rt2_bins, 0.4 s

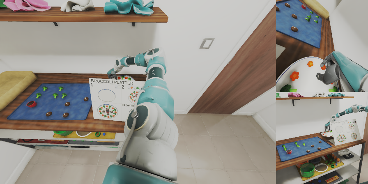R 445 -654 82, -1 -2 -100, 99 -10 0, 11, tips 15 28 125, 16 65 126, 6 43 74, -10 40 66, -21 39 59. Base. Head -76 48. Camera 71 -84 641, 16 -65 -75, -97 -24 0

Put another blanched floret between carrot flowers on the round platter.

0 131 132 127 128 128 131 225 128 128 128 128 128 128 128 128 128 128 128 128 128 128 128 128 128 128 128 128
